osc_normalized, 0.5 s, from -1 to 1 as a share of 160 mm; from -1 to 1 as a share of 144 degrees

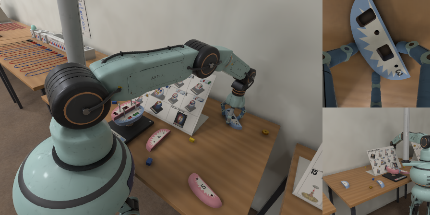R 614 310 19, 0 0 -100, 39 -92 0, 70, tips 0 -42 146, 40 23 147, -36 20 147. Base. Camera 119 -366 598, 14 80 -58, 99 -14 4

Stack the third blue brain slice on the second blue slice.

[-0.025, -0.063, 0.229, 0.000, 0.000, 0.017, 0.31, 0.000, 0.048, -0.011, -0.065, -0.039, -0.019, 0.065, -0.026, -0.013, 0.000, 0.000, 0.000]
